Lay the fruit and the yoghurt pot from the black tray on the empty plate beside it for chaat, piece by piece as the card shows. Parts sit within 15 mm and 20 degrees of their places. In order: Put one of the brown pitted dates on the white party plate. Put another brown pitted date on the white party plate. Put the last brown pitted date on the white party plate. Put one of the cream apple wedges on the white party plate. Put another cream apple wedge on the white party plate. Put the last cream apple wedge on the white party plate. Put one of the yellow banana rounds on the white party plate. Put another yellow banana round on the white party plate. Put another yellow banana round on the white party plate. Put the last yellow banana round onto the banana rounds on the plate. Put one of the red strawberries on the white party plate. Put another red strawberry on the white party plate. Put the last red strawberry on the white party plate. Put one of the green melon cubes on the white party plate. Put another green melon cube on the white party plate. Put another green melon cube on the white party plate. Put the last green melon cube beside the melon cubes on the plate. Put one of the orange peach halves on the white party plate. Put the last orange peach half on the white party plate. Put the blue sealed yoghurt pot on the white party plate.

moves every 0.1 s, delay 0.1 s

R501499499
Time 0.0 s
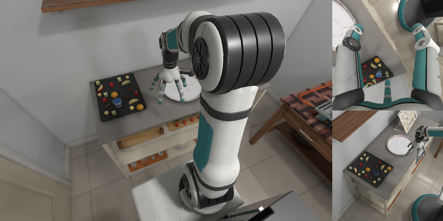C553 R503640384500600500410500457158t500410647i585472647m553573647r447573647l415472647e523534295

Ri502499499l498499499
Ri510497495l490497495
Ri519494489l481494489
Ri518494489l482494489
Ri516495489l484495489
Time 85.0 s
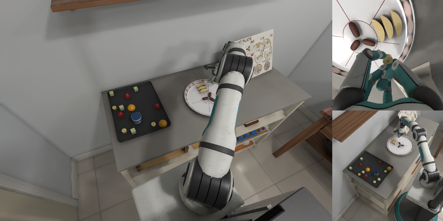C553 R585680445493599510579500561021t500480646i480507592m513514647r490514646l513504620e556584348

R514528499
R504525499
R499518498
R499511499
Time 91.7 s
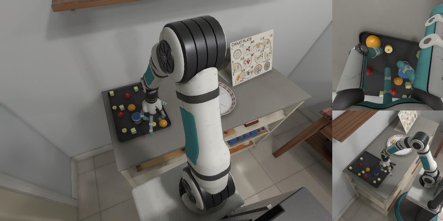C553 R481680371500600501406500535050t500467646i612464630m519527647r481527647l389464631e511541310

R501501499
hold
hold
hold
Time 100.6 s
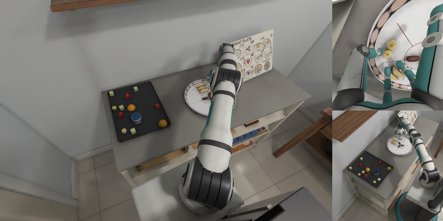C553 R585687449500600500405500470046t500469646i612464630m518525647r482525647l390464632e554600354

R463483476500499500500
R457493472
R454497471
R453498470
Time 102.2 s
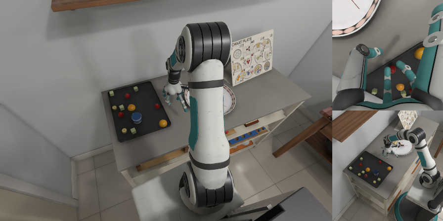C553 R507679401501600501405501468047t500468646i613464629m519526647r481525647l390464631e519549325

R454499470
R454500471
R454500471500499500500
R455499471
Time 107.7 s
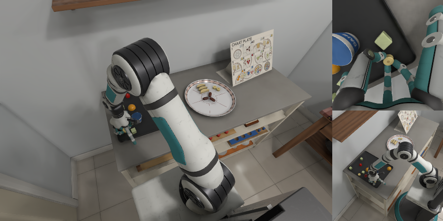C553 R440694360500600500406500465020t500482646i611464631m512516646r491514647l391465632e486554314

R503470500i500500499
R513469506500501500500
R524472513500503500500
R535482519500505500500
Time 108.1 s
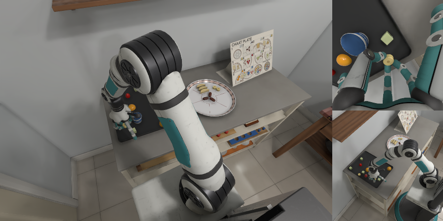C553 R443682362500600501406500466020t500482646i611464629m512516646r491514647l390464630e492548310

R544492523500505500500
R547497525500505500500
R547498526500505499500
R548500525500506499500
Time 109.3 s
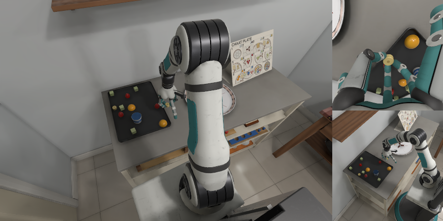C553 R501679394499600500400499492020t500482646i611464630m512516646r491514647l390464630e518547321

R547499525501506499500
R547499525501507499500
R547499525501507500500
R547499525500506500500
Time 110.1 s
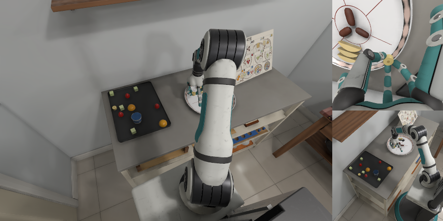C553 R545679419500600500401500513020t500482646i611464630m512516646r491514647l390464630e534557334

R546499525500506499500
R546500525500505499500
R546500524501505500500
R546502524501505500500
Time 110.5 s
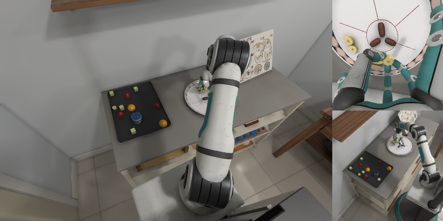C553 R566679430500600499402500522020t500482646i611464630m512516646r491514647l390464630e544567342

R544507523501505499500
R536517519501505499500
R525526513501504500500
R512528506
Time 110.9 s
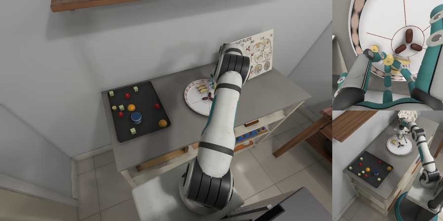C553 R583685440499600500404500529020t500482646i611464630m512516646r491514647l390464630e553583348

R503525501
R499518499
R499512499
R499506499
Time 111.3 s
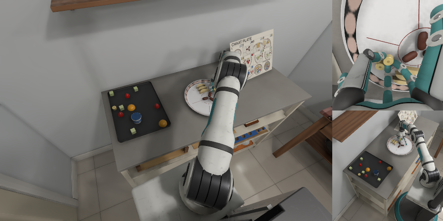C553 R585695441499600500405499530020t500482646i611464630m512516646r491514647l390464630e555592351

hold
hold
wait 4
R499498498
R498498498
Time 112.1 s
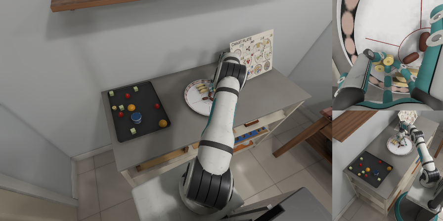C553 R585696441500600500405499530020t500482646i611464630m512516646r491514647l390464630e555593352

hold
hold
hold
R500499498500501499500t500505498m497496498r503496498l499500500
R500500498t500501500i500501500m500499500r500499500l500501500
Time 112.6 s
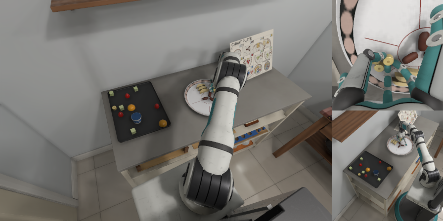C553 R585696441500600500405499530020t500482646i611464630m512516646r491514647l390464630e555593352

R499499499500500500500t500499500i500501500m500501500r500501500l501500500
Ri500499500m500501500r500501500
Rt500499499i501499499m500501499r499501499
Rm501501499
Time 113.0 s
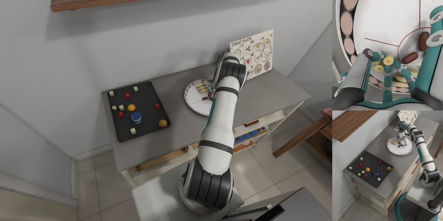C553 R585696441500600500405500530024t500480647i610465630m512517647r490515647l391465631e555593352

Rt500496499m503503499r497503499
Rr498503500
Rt500498500m502502500r498504500l497499498
Ri501500500m500500501r498503501l499500500
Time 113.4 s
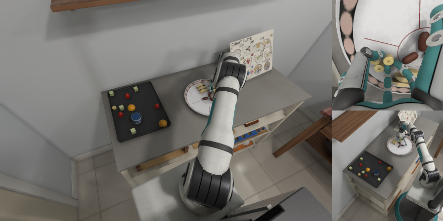C553 R585696441500600500405500530030t500476646i611464630m514519646r488517646l392465632e555593352

R500494499i502500499
R500487499r499501500l500500501
R500477498t500499500i501500500
R499471498l498500499
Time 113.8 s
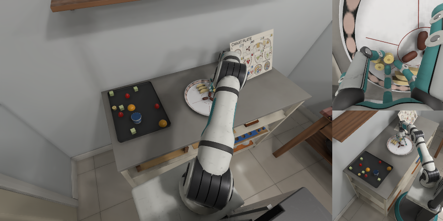C553 R585694441500600500405500530032t500476646i612464629m515520647r486520647l390464631e555591351

R499473499l497499498
R499481499
R500490499
R500496499
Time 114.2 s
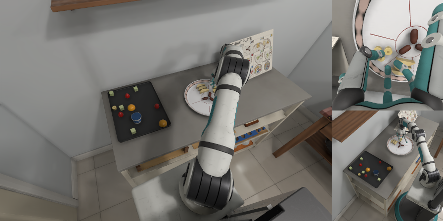C553 R585684441500600500405500530033t500475646i613464629m515519647r486520646l387463629e554586349

hold
hold
R494492497500501500500t500496500m502504500r497503500
R486487496500503500500t500493500m504507500r495506500
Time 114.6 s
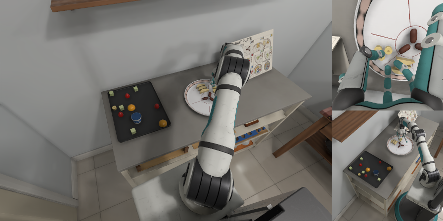C553 R585683441500600500405500530033t500475646i613464629m515519647r486520646l387463629e554586349

R472488493500506500500m504506500
R458494489500508500500
R450497487500509500500
R448498487500509500500
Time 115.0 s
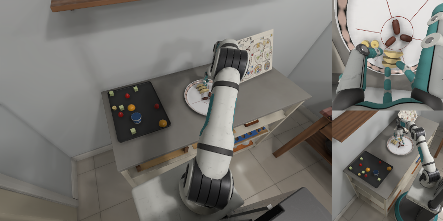C553 R573679438500600500408500538047t500469646i613464629m518525647r482525646l387463629e548577347

R448498487500510500500
R448499487500511500500
R448499487500511501500
R448499487500511501500
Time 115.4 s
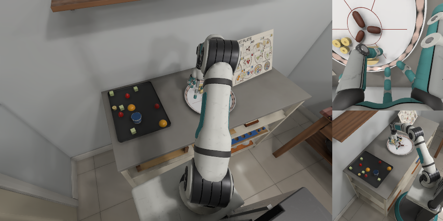C553 R547679432501600501416500554048t500468646i613464629m519526647r481526646l387463629e538568343

R448499487500511500500
R448499487499511500500
R448498487499511501500
R449499487500512501500
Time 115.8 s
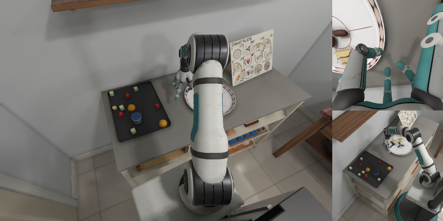C553 R523679427501600500427501568048t500468646i613464629m519526647r481526646l387463629e527563340

R449499487500512501500
R449499487500512501500
R448499487500512500500
R448499488500512500500
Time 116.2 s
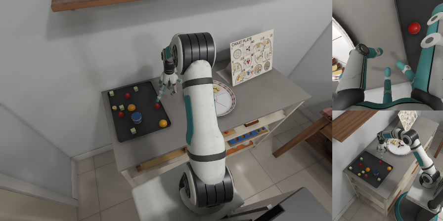C553 R503679422500600500439500579048t500468646i613464629m519526647r481526646l387463629e517561337

R449499488500512501500
R450500487500512501500
R449499487500511501500
R449499487500511500500
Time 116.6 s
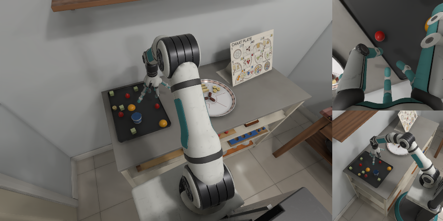C553 R477679416501600500457500590048t500468646i613464629m519526647r481526646l387463629e507561335

R449499487500512500500
R449499488500511501500
R449499488500511501500
R449499488500511501500
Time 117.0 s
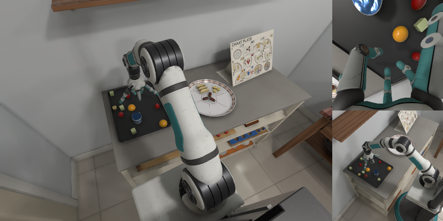C553 R454679411501600500474500596048t500468646i613464629m519526647r481526646l387463629e497564333

R450499487500510501500
R451499487500509501500
R453500489500509501500
R458501490500508500500
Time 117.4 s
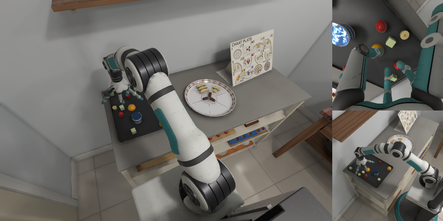C553 R434679406500600500487500599048t500468646i613464629m519526647r481526646l387463629e486570332

R467504492500506500500
R476508494500504501500
R487509496500503501500
R495508498501502501500
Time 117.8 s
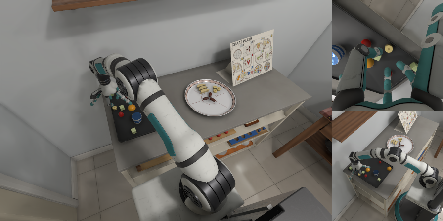C553 R417682402501600500498500600048t500468646i613464629m519526647r481526646l387463629e478577331

R499504499
R501501499
hold
hold
hold
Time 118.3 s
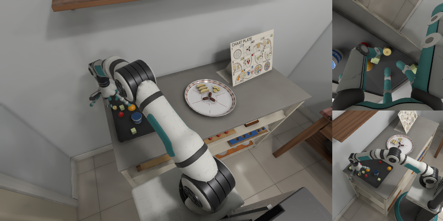C553 R416684402500600500499500600048t500468646i613464629m519526647r481526646l387463629e477579331

hold
hold
R503499500
hold
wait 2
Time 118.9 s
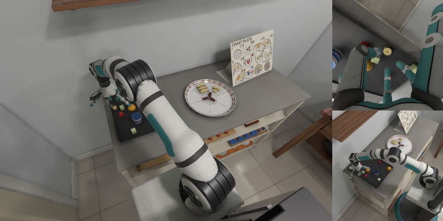C553 R417684402500600500499500600048t500468646i613464629m519526647r481526646l387463629e478579331

R502506500t500503500m498497500r502497500
R503514499t500504500m497496500r503496500
R503521499m497496500
R502523500t500504500m497496500r503496500
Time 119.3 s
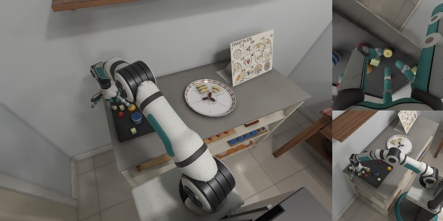C553 R417689402500600500499500600041t500471646i613464629m517523647r483523647l387463629e477580332

R501519500t500504500m497496500r503496500
R501512499t500504500m497496500r503496500
R501505499t500504501m497496500r503496500
Rt500504501m497495500r503496500
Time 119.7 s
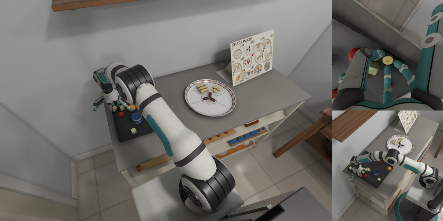C553 R417696402500600500499500600031t500476646i613464629m514519647r486519647l387463629e476585334

Rt500505500m497495500r503496500
Rt500506500m497495500r503496500
Rt500501499m500499499r503496500
Rr503495500
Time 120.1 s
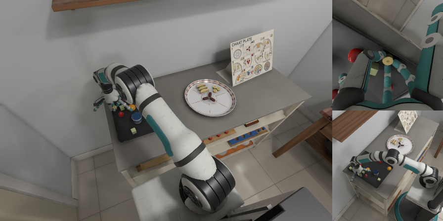C553 R417696402500600501499499600023t500479648i613464629m512516648r489515647l387463629e476585334

Rt500506497i499500501m496495497r502497498l501500501
Rt500511495i496501503m494492496r503496496l504501503
Rt500512495i493502506r503496496l507502506
Rr504495496l506502505
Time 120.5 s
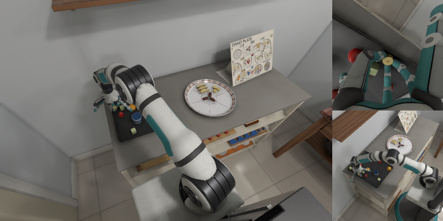C553 R417696402500600500499500600021t500480647i612464630m511515647r490514647l388463630e476585334

R502497499t500509496i494502505m496492496l506502505
R502492499i494502505r504494497l506502505
R501485500i494502505l506502505
R501477500i494502504r503494497l506502504
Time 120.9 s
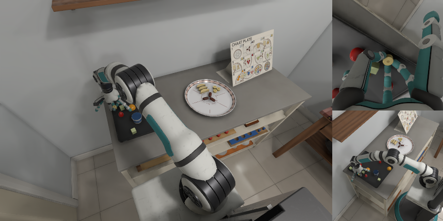C553 R417694402500600500499500600021t500481647i603467637m511515647r490514646l397466637e476584333

R503470500
R515468503499501500500
R528471507i496501502l504502503
R542481510i495501503l506502503
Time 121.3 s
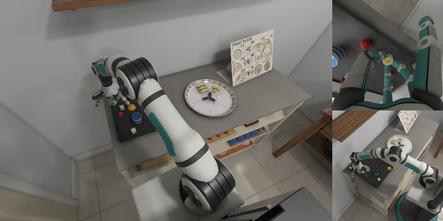C553 R422682403500600500500500600020t500481647i598468641m511515647r490514646l402468641e479577332

R551491512
R554497513i496501502l502501501
R554499513i498501501l503501501
R554499513500501500500
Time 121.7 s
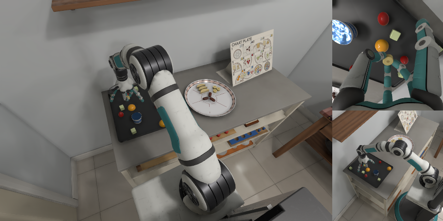C553 R443679409500600500500500600020t500481647i592470644m511515647r490514646l407470643e490568332

R555499513i499501500m496492496
R555499513
R554499513i498500501l501500501
R554499513500501499500
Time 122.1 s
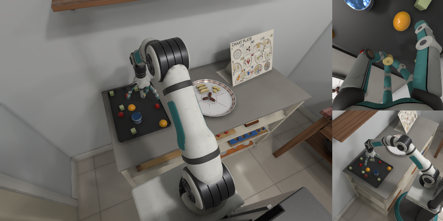C553 R467679415499600500501500600020t500481647i591471644m511515647r490514646l410471645e500563334

R554499513
R554499513
R554499513
R554499512501501500500
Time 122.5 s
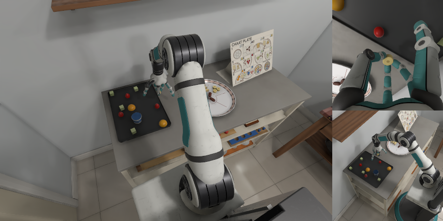C553 R491679421500600499502501600020t500481647i590470645m511515647r490514646l411471645e511562337

R554499512
R554498513500501499500
R554499513
R553500513
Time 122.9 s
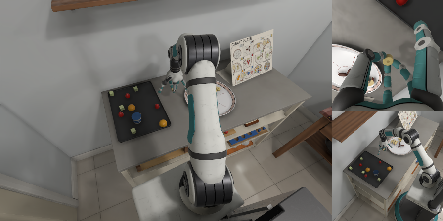C553 R515679427500600500503500600020t500481647i590470645m511515647r490514646l411471646e521563339

R553499512
R554499512500501500500
R554499512
R553499513
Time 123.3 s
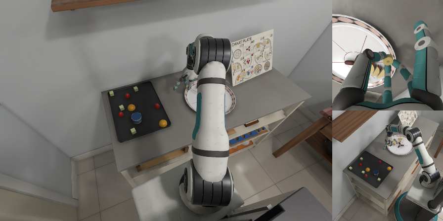C553 R536679432500600499504501600020t500481647i590470645m511515647r490514646l411471646e532567343

R553499513
R553499512501501499500
R553499512
R553499512
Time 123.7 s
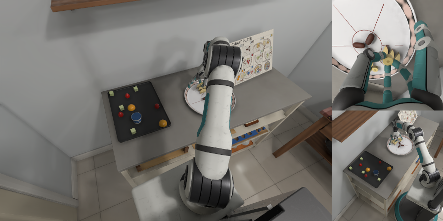C553 R562679439500600500505500600020t500481647i590470645m511515647r490514646l411471646e542574347

R552501512m496491496r504494496
R546508511500501500500m497491496
R537516509t500510495m496491496r504493496
R521523504t500511495r504493496
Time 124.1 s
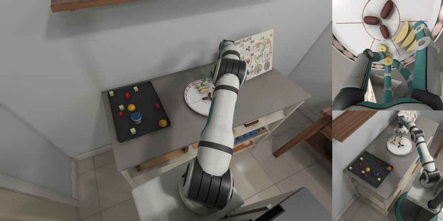C553 R584682444499600499505501600020t500481647i590470645m511515647r491513646l411471646e553589351

R506525500501500499500t500512494m494490495
R500519499t500510495m495491495
R499512499t500509496m496492496r503495497
R499505499
